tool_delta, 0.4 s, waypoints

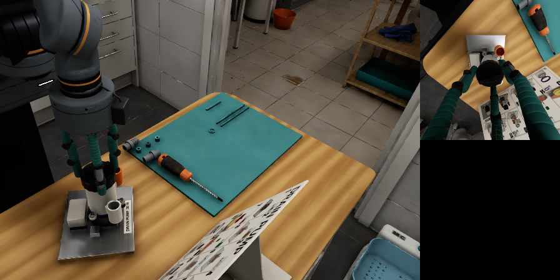R -177 515 472, 0 100 0, 61 0 80, 64. Base. Camera 672, 5 65 75, 100 -8 0

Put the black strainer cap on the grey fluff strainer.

R500499501500501601492 B500499500
